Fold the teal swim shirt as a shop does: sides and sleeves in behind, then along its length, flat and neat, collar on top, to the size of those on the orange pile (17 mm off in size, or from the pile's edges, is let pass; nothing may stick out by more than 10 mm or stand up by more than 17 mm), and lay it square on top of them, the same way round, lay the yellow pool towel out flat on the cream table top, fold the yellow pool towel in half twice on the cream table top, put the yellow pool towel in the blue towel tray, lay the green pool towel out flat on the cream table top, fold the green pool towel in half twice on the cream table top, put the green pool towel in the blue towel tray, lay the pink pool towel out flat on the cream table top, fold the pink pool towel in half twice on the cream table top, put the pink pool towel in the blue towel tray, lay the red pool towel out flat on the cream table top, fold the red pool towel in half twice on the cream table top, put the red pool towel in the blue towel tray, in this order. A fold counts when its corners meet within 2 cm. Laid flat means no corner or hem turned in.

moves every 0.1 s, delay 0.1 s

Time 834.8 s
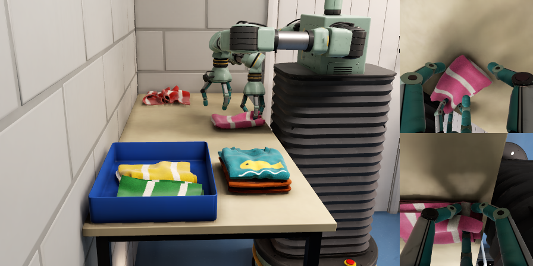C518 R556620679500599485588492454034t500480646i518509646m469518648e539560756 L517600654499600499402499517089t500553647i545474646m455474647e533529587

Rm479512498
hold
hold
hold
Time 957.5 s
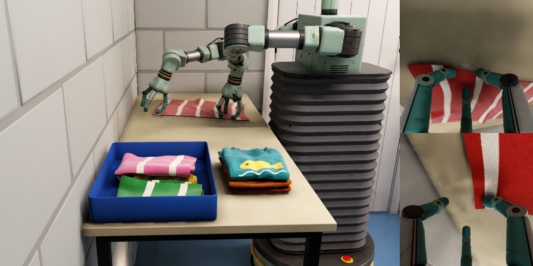C518 R441617698457590490568525431074t500454647i538520646m460523646e527556738 L527620685483597518419496442043t500529647i525484647m475485646e530531612

R505501477499498500500i504506501 L506501483i507499502
R505501477 L506500482500498500500
R505501476499498501500i504507502 L507500481
R505501474 L507500480500498500500
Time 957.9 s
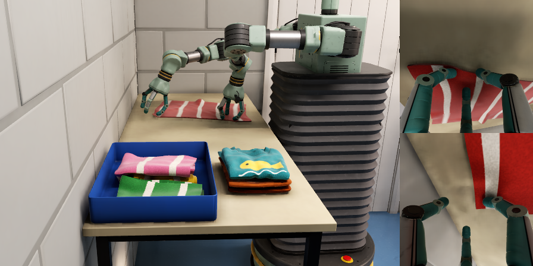C518 R442617691457590489569524432075t500454647i539521646m460523646e527556735 L528620680483597517420496441043t500529647i525484647m475485646e530531608

R506501473499498501500i504507502 L507501480i507499502
R506502472499498501500 L507501479500498500500
R506502471499498501500i504507501 L508500478i507499502
R506502470499498501500 L508500477500498500500
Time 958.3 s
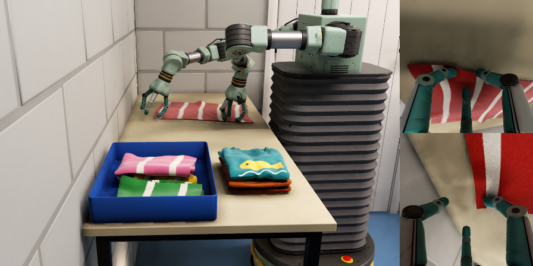C518 R443616683457589488570524433075t500454647i540522647m460523646e526556731 L530620674483597517421497439042t500529647i525485647m475485646e531531603

R507501469499498501500 L508501477i508499502
R507501469499498501500 L508501476500498500500
R507501468499498502500i504507501 L508501476500498499500
R507501468499497502500 L508501475500498499500
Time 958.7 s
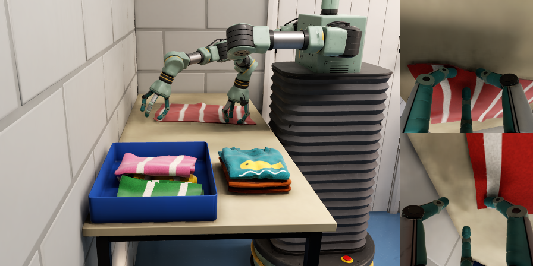C518 R444616674457589486572524435076t500454647i540523647m460523646e526556726 L532620667482597517422497438043t500529647i526485647m475485646e531531596

R507501468498497502500 L508501475500498499500
R507501468498497502500 L508501475500498500500i507499501
R507501467498498502500i503505500 L508501475500498500500
R508501467498497502500 L508501475500498500500
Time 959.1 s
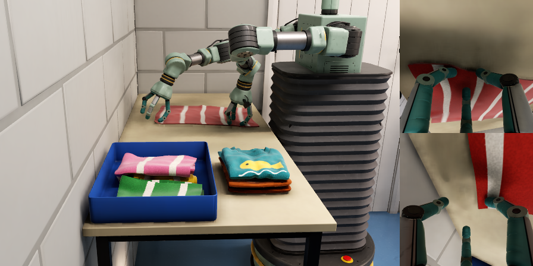C518 R446616664456588484573525437077t500454647i541525647m460523646e525556720 L534620660483597517423498436043t500529647i526486647m475485646e533531589

R508501467498497502500i502504500 L508501474500498500500
R508501467498497502500i502503500 L508501474500498499500
R508501466498497502500 L508501474500498499500i507498502
R508501466498497502500i502502501 L508501474500497499500
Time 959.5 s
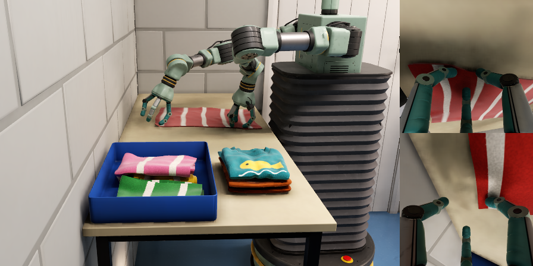C518 R448616654455587481575525439077t500454647i541525646m460523646e525557714 L536620652483597517424498435043t500529647i526486646m475485646e535532581

R509501467498497503500 L508500475
R509501468498497503500i501502501 L507500475500498500500
R509501468498497503500i501502501 L507501475500498500500
R508501468498497503500 L507501475
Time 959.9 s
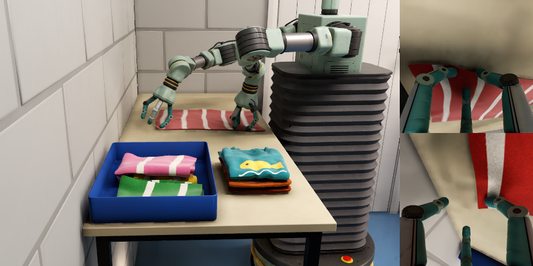C518 R450616644454586478576526441077t500454647i540524647m460523646e526557708 L538620645483597517426499433043t500529647i526486646m475485646e538532574

R509501468497497503500 L507501475499498499500
R509501469497497503500i502502500 L507501475499498499500i506498502
R509501470497497503500 L507501476500498499500
R508501470498497503500 L506500476500498500500i507497502
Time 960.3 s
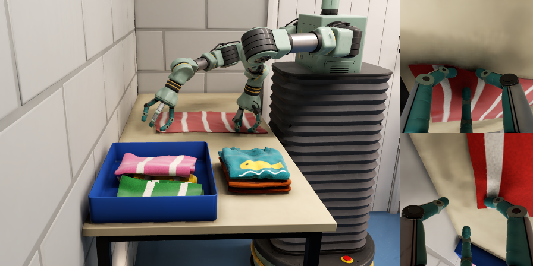C518 R452615634453584474578526443076t500454647i540523647m460523646e527558701 L540620637483597517427499431042t500529647i525486646m475485646e542532566

R508501471498497503500i502502501 L506500477500498500500
R508501471498497503500 L506501477500498500500
R508500472497497503500 L506501478500498499500i507498502
R508500473497497503500 L505501479499498499500
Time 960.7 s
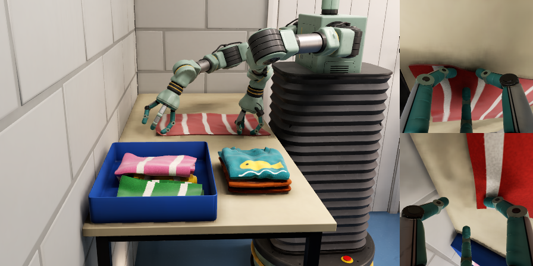C518 R454615624451583471579528445075t500454647i539522646m460523646e529558695 L541620630483597517429500430043t500529647i525485647m475485646e547532558

R508501474497497503500 L505501479499498499500
R508501475497497503500i503504501 L505500480
R508501477498497503500 L505500481500498500500i508499502
R508501478498497503500 L505501481500498500500
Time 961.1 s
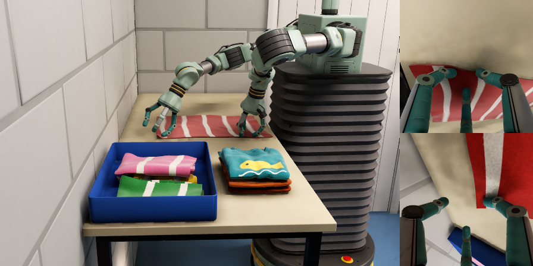C518 R456615616450580468580528447075t500454647i539522647m460523646e531559689 L542620623484597516430500428043t500529647i525485647m475485646e551532552

R508501479498497503500 L505501483
R507501480497497503500 L504501483500498499500
R507501481 L504500484
R507501482498498502500i504505500 L503500485
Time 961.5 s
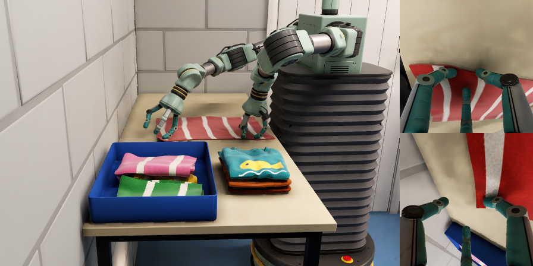C518 R457615609449578465581530450075t500454647i539522647m460523646e533559683 L543620618484597517431501427043t500529647i525485647m475485646e556532546

R507501484498498502500 L503500486499499500500
R506501486498498502500 L503501488499499500500
R505501491i505506501 L503501492i507500502
Li507500501
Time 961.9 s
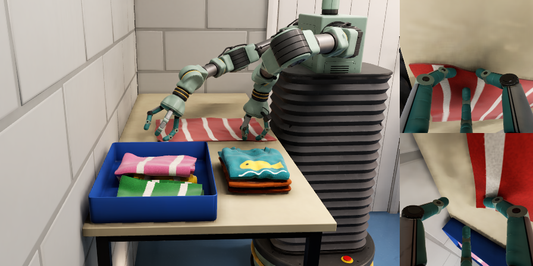C518 R458615604449577462582531451075t500454647i539522646m460523646e535559679 L544620614484597516432501426043t500529647i526484647m475485646e560531543

hold
Li507500501
Ri505506501
hold
Ri505507501
R504502500 L503501500
R507502500 L506501500i506500502
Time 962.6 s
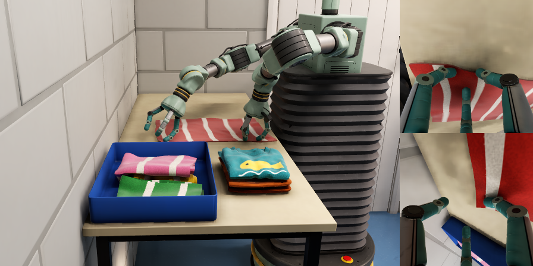C518 R459615603448577462582531451075t500454647i539522646m460523646e536559678 L544620613484597516433501426043t500529647i526485647m475485646e561531542

R510501500i506507501 L510501500
R513501501 L512500499
R514501501 L513500499
R514501501i508507501 L513500500
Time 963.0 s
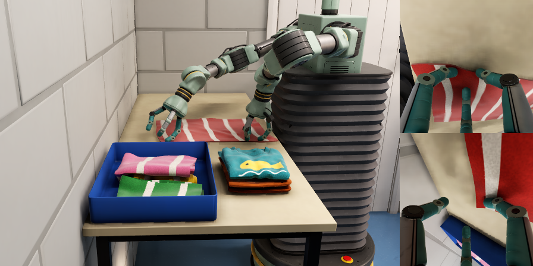C518 R461615603448577462582531451075t500454647i538523647m460523646e535560680 L547620613484597516433501426042t500529647i526487646m475485646e562532541

R512501501 L512501500i506497502
R510501501 L509500500i506496502
Ri509506500 L506500499
R504502501 Li506495502
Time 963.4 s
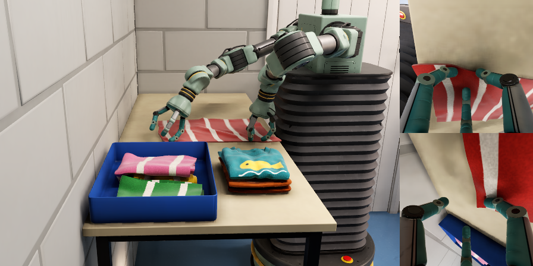C518 R464614602448576462582531451075t500454647i538524647m460523646e534561683 L549620613484597516433501426042t500529647i526487647m475485646e563533540

R501502500i509505500 L500501499
R497502499 L496500499i506495502
R494501499 L493500498
R491502499 L490500498
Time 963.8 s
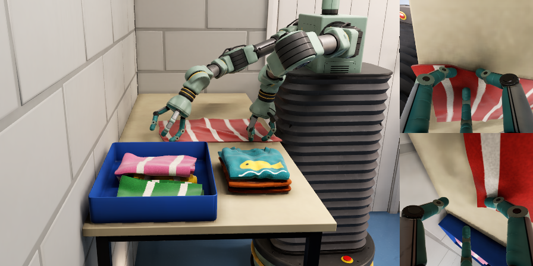C518 R464614602448577462582531451077t500454647i540524646m460523646e534561683 L549620612484598516432501426043t500529647i526485647m475485646e563533540

R489502499 L489501498
R490502500i507502501 L489501498
R493502500 L491501499i503501501
Ri506500501 Li502502501
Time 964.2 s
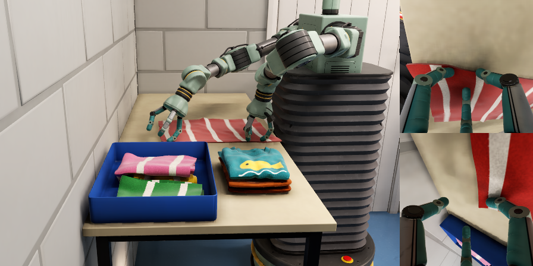C518 R461614601449577462582530451078t500454647i541526646m460523646e536559677 L546620611485598516433501426046t500529647i528481647m475485646e563532540

R498502502 L497501500i501503501
Ri506499501 Li501504500
Li500504500
Ri505499501 Li500504500
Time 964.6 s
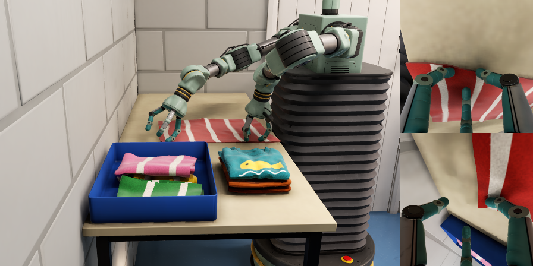C518 R460614601449577462582530451077t500454647i541525646m460523646e537558676 L545620611485598516433501426045t500529647i528483647m475485646e563532540

Li500504500
Ri505499501
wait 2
R502495504t500506500i497497501m505497500
R505488506500500500500t500508500i493496500m507496500e491493513
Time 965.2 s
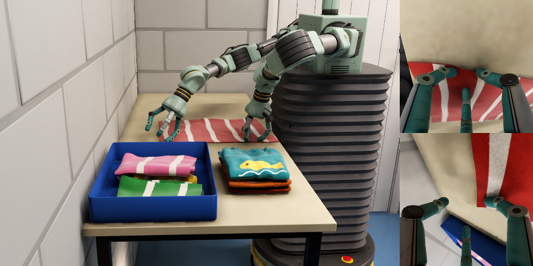C518 R460614601449577462582530451076t500454647i540523647m460523646e537558676 L545620611484598516433501426043t500529647i526486646m475485646e563532540

R508481509t500510499i488493498m512493498
R511478510501499499500t500502500i497499499m502499500 Li501501501
R514481513502500498500t500504500i495498500m504498500
R517485515502500497500t500512497i486492496m513492496
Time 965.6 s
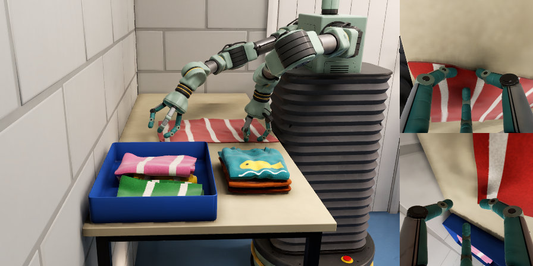C518 R461610602449577462582530451057t500463646i532518646m469518646e533556682 L545620611484598516433501426042t500529647i526486646m475485646e563532540

R519489519502500496500t500503500i498499500m502499500
R521491523503500495500t500510498i488493497m512493497 Li501500501
R523492528503501495500t500495501i506503502m494503502
R526493532504501494500t500496501m495503502 Li502499501
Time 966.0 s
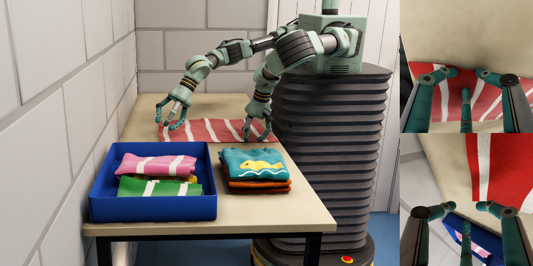C518 R467607608452580464583528452044t500469645i526514645m475514645e529554691 L545620611484598516433501426042t500529647i525487647m475485646e563532540

R529493536505502494500i507504502
R531494540505502493500
R533495543505503492500 Li502498501
R534495545505503492500
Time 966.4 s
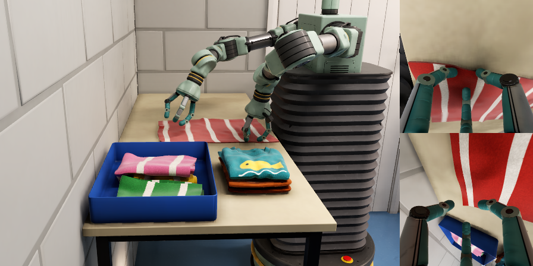C518 R475605618456584469584526451052t500466646i530517646m470517647e525551703 L545620611484598516433501426042t500529647i525487647m475485646e563532540

R536496546505503491500
R537496547505503492500
R537497546505504492500
R538498544505503492500 Li502497501
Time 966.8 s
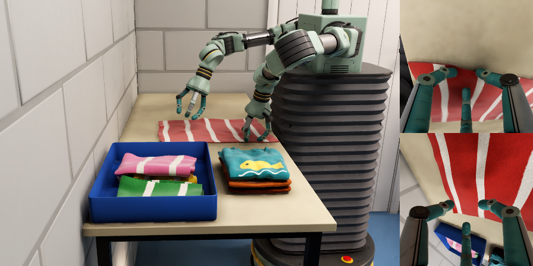C518 R486604632462589474584521450053t500465646i530517647m470517647e524548716 L545620611484598516433501426042t500529647i525486647m475485646e563532540

R538500542505503492500
R539501541505503492500
R539502540505504493500 Li502497500
R539504540504504493500
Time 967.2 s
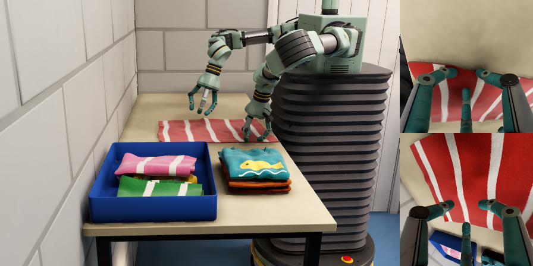C518 R498604646469593480583517447053t500465646i530517647m470517647e524545727 L545620611484598516433501426042t500529647i525486647m475485646e563532540

R539506538504504493500
R539508537503503493500
R538509534503503494500
R536510532503503494500
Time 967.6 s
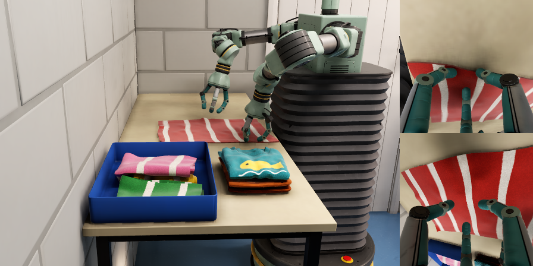C518 R511606658475596485582513445053t500465646i530517647m470517647e525545737 L545620611484598516433501426043t500529647i526485646m475485646e563532540

R533510529503502495500
R530511526503502495500 Li502498502
R528511522
R525512519502501497500
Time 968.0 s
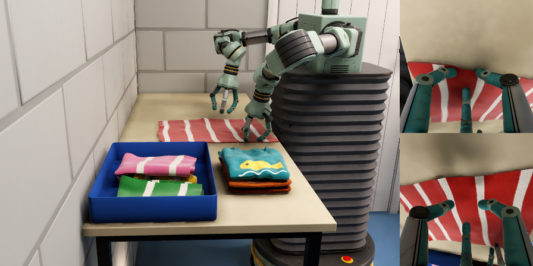C518 R522610667480597489581510443053t500465646i530517647m470517647e527548744 L545620611484597516433501426043t500529647i526485646m475485646e563532540

R522514515
R518516513501500498500
R516517510501500498500
R513515508
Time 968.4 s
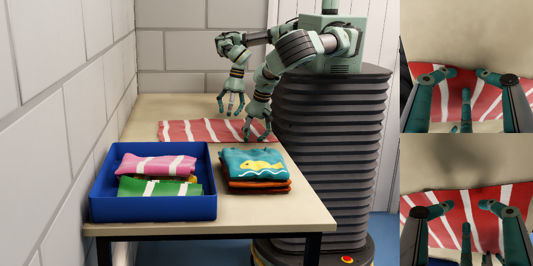C518 R529614673482598490581509442053t500465646i530517647m470517647e529551747 L545620611484598516433501426043t500529647i525485647m475485646e563532540

R509510505e502505503
hold
hold
R501500501 Li502497501
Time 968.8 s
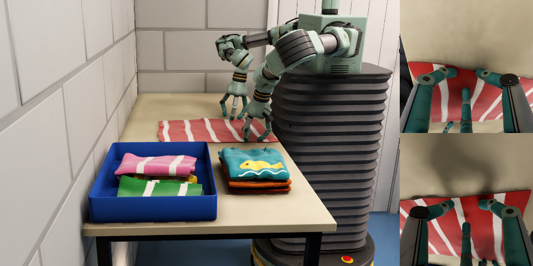C518 R532618674484598491581508442053t500465646i530517647m470517647e530553748 L545620611484598516433501426043t500529647i526485647m475485646e563532540

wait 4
R500500501
hold
Li503498501
hold
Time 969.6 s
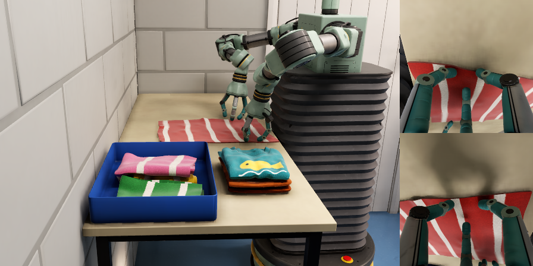C518 R532619675484598491581508442053t500465646i530517647m470517647e530553748 L545620611484598516433501426043t500529647i525485647m475485646e563532540

hold
R501500501
R501501501
R501502501 L501501501
R501503501
R501503501 L501500501
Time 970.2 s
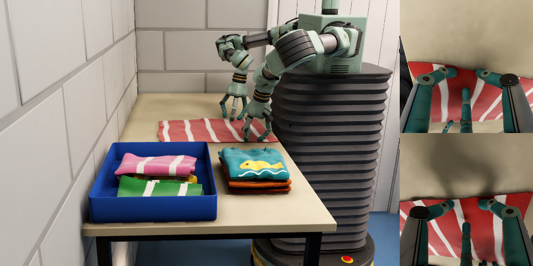C518 R532619675484598491581508442053t500465646i530517646m470517647e530554749 L545620611484598516433501426043t500529647i526485647m475485646e563532540

hold
R502502501 L500500500
R504501501 L499500500
R506501502i501501501 L498500500
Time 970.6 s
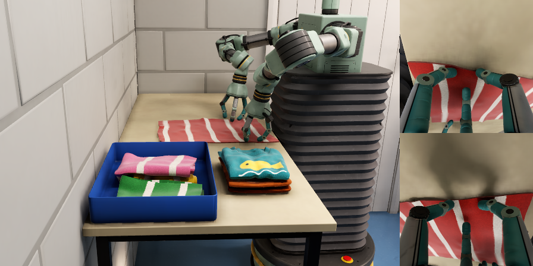C518 R532620675484598491581508442052t500465646i529517646m470517647e530554749 L545620611484598516432501426043t500529647i526485646m475485646e563532540

R509501502 L497500500
R511500503i503502502 L497500500i502498501
R512500503i504503502 L497500500
R511501503i505504502 L497500500i501500501
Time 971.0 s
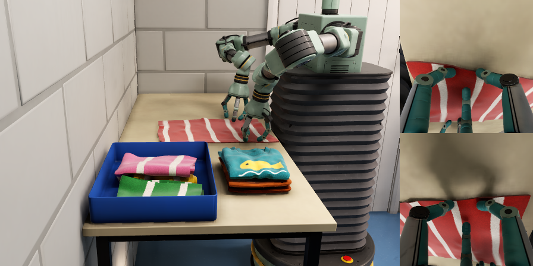C518 R534620675484598491581508442051t500465646i527515646m470517647e530554749 L544620611485598516432501426044t500529647i527483647m475485646e563532540

R509501502i505504502
Ri506504502 L498499501
Li500502501
Ri507505502
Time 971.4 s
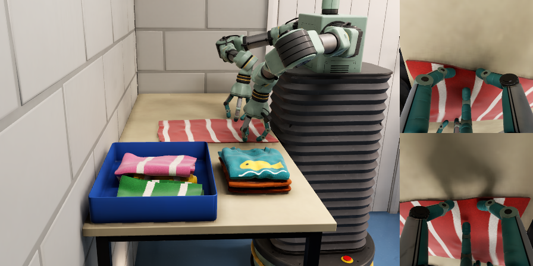C518 R536620676483598491581508442051t500465646i527516646m470517647e530555749 L544620611485598516433501426044t500529647i527483647m475485646e563532540

hold
Ri508505502 L500500500i500502500
Ri508506502
Ri509506502 Li500502500
R502498501 L500497500t500505500i506499500m495497501
R501493501i509506502 L499491500
R499487501 L497485500i507498500
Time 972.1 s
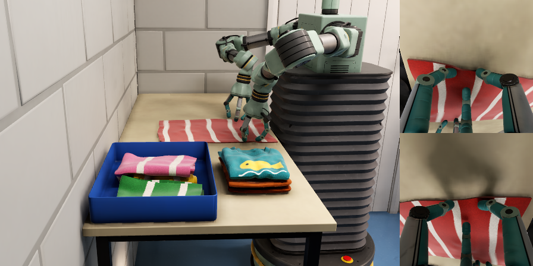C518 R536620676484598491581508442053t500465646i529517646m470517647e530555749 L544620611484598516433501426044t500530647i526485647m474485646e563531540

R496482500 L495480500t500502500i505498500m498499500
R493479500i501500500 L493478500i500499500
R490478499i495496499 L490478500
R487479499500500499500i494496498 L486480500499500499500i498500500
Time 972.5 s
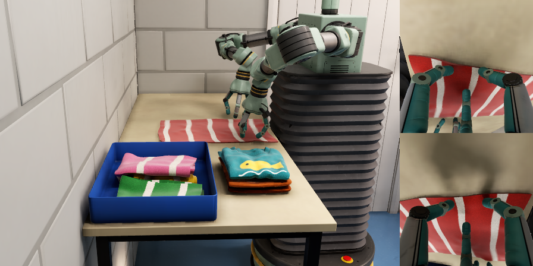C518 R535615676484598491581508442059t500465646i536522648m470517647e530552749 L542615611484597516433501426054t500534647i532483647m470483647e564528539

R482480498501501498500i495496499 L481480500498499498500e493480508
R477480497502502496500 L475480500497499497500
R471481496502502495500 L470480500496499496500
R466481495503503494500 L465481500495499495500
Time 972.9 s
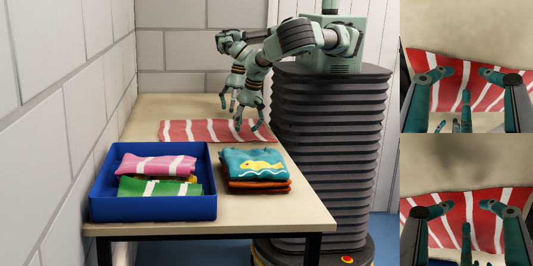C518 R530609675485599492581507442054t500465646i531518647m470517647e529547749 L536609610486598514433501426054t500534647i531483647m470483647e563522541

R462482494503503493500 L460482500494498494500
R458482493503504493500 L456483501494498493500
R456484492503504493500 L453484501493498493500
R454486492503504494500 L452486501494498493500
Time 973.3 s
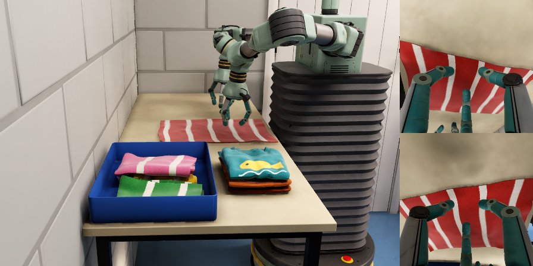C518 R518604673493600496579503439053t500465646i530517647m470517647e527542746 L524604610492599508434500424054t500534647i530483647m470483647e557517547

R454489492503503495500 L453489501495499494500e474491535
R455492492502502496500 L454492501496499496500
R458495493 L456495500
R460498494 L458497501
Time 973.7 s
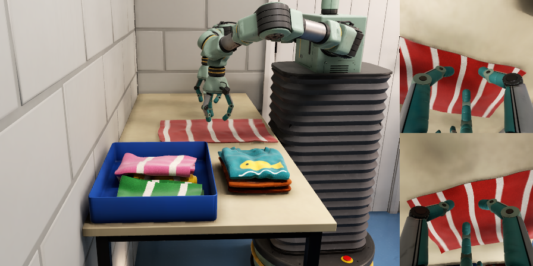C518 R504601671500600499577500436053t500465646i530517647m470517647e525537738 L509600610499600502436501423054t500534647i530483647m470483647e549513558

R462500494 L460500501
R463502493 L462502502
R465504494 L463505502
R467506494 L466506502
